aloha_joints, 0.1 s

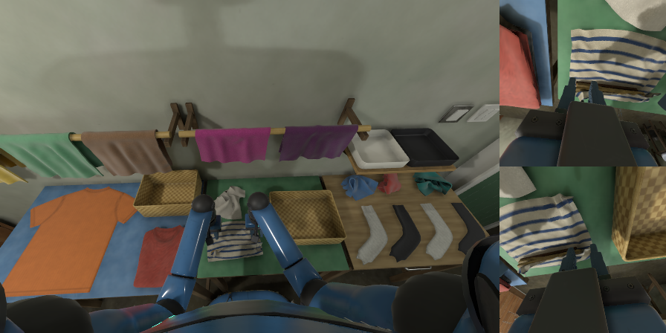R joints -26 4 95 4 -106 27, 391 -49 861, -14 1 -99, 0 -100 -1, 29. L joints -13 -1 101 2 -107 13, 391 141 860, -14 0 -99, 0 -100 0, 28. Torso joints 765. Base. Head -3 52. Camera 106 -4 1684, 62 -3 -78, -5 -100 0
[-0.218, -0.018, 1.756, 0.028, -1.872, 0.224, 0.30, -0.450, 0.062, 1.664, 0.067, -1.846, 0.463, 0.31, 0.765, 0.000, 0.000, 0.000, -0.053, 0.900]

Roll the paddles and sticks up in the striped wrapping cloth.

[-0.209, -0.014, 1.760, 0.020, -1.838, 0.212, 0.33, -0.455, 0.072, 1.662, 0.045, -1.815, 0.462, 0.31, 0.765, 0.000, 0.000, 0.000, -0.053, 0.900]
